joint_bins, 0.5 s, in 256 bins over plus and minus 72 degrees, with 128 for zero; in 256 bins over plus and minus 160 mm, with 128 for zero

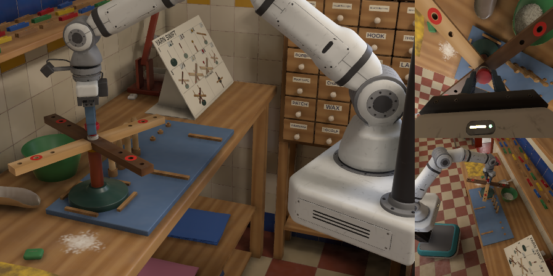R joints -32 45 72 0 63 164, 613 350 1012, 0 0 -100, 74 -67 0, 34. Torso joints 543. Base. Camera -372 1139 1539, 57 -71 -41, -78 -62 -1

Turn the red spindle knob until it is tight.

128 128 128 128 128 127 114 128 128 128 128
